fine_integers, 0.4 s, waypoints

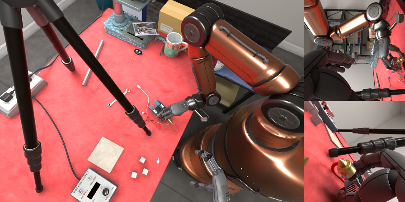R 113 -455 790, 36 -44 -82, 68 -48 56, 30, tips 12 18 104, 20 60 105, 6 61 105, -8 34 56. L 267 -288 955, -14 -71 -69, 89 22 -41, 81, tips 13 10 103, 18 -89 104, 3 -89 105, -11 -90 102. Camera 358 -435 1466, -38 -15 -91, -49 87 6
11272,-45481,79041,22834,11167,1861,3016,1228,1814,10407,1993,6043,10515,564,6137,10477,-825,3386,5552,26734,-28772,95540,14518,22045,-10490,8060,1262,1028,10332,1774,-8899,10427,336,-8948,10526,-1055,-9013,10209

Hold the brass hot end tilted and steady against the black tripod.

11757,-45283,78862,24257,13639,4106,3010,1233,1856,10411,1989,5977,10528,573,6115,10452,-828,3386,5562,26746,-28769,95531,14518,22046,-10490,8060,1260,1027,10332,1776,-8897,10428,336,-8946,10526,-1057,-9014,10208
